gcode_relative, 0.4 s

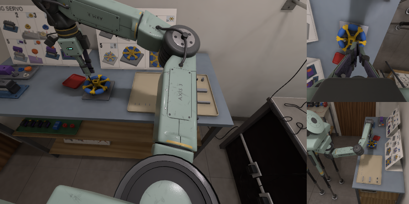R 593 370 148, 0 0 -100, -95 -33 0, 4. Base. Camera 229 16 489, 60 13 -79, 21 -98 0

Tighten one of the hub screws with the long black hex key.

G91 G1 X2.5 Y3.5 Z-0.3 A0.0 B0.0 C50.2 S0.0
